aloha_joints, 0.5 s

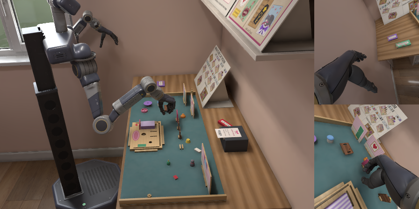R joints 78 33 -55 106 43 -86 -15, 453 -357 888, 0 1 -100, 99 16 0, 16, tips 15 31 124, 24 62 125, 6 62 125, -10 40 66, -21 39 59. L joints 91 76 -48 119 83 -99 19, 367 367 1091, 0 0 -100, -100 0 0, 96, tips 15 12 123, 21 -106 124, 4 -106 125, -13 -107 122, -28 -104 102. Torso joints 560. Base. Camera -133 -1566 1697, 35 80 -49, 90 -42 -4
[1.581, 1.334, -0.842, 2.073, 1.444, -1.720, 0.335, 1.00, 0.015, 0.012, 0.123, 0.021, -0.106, 0.124, 0.004, -0.106, 0.125, -0.013, -0.107, 0.122, -0.028, -0.104, 0.102, 1.354, 0.577, -0.963, 1.849, 0.755, -1.508, -0.265, 0.17, 0.015, 0.031, 0.124, 0.024, 0.062, 0.125, 0.006, 0.062, 0.125, -0.010, 0.040, 0.066, -0.021, 0.039, 0.059, 0.560, 0.000, 0.000, 0.000]

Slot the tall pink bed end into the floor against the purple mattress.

[1.582, 1.333, -0.841, 2.074, 1.445, -1.720, 0.335, 1.00, 0.015, 0.012, 0.123, 0.021, -0.106, 0.124, 0.004, -0.106, 0.125, -0.013, -0.107, 0.122, -0.028, -0.104, 0.102, 1.073, 0.671, -0.936, 1.776, 0.364, -1.520, 0.376, 0.17, 0.015, 0.031, 0.125, 0.023, 0.063, 0.126, 0.006, 0.063, 0.126, -0.010, 0.040, 0.067, -0.021, 0.039, 0.060, 0.559, 0.000, 0.000, 0.000]
